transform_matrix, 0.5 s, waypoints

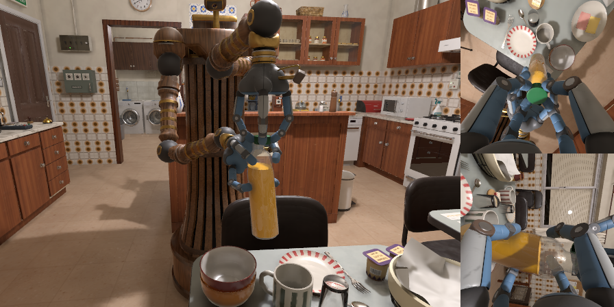R 873 57 1008, 96 25 -12, 26 -66 70, 82, tips 0 -58 178, 43 -4 176, -3 44 177, -57 -2 178. L 867 56 1096, 4 1 -100, 97 -24 4, 35, tips 0 26 178, 27 -1 178, 0 -28 178, -28 -1 178. Camera 1525 -112 1222, -96 12 -25, 12 99 1
right matrix: -0.094 0.261 0.961 0.873 0.708 -0.661 0.249 0.057 0.700 0.704 -0.123 1.008; gripper: 0.082; thumb: 0.000 -0.058 0.178; index: 0.043 -0.004 0.176; middle: -0.003 0.044 0.177; ring: -0.057 -0.002 0.178
left matrix: 0.237 0.971 0.042 0.867 0.971 -0.238 0.008 0.056 0.018 0.039 -0.999 1.096; gripper: 0.035; thumb: 0.000 0.026 0.178; index: 0.027 -0.001 0.178; middle: 0.000 -0.028 0.178; ring: -0.028 -0.001 0.178

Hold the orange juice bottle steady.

right matrix: -0.096 0.262 0.960 0.873 0.708 -0.660 0.251 0.057 0.700 0.704 -0.122 1.010; gripper: 0.067; thumb: -0.001 -0.039 0.172; index: 0.042 -0.004 0.175; middle: -0.003 0.040 0.176; ring: -0.030 -0.010 0.169
left matrix: 0.237 0.971 0.043 0.866 0.971 -0.237 0.009 0.056 0.019 0.040 -0.999 1.097; gripper: 0.020; thumb: -0.002 0.003 0.165; index: -0.005 0.000 0.158; middle: 0.000 0.009 0.155; ring: 0.001 -0.004 0.162
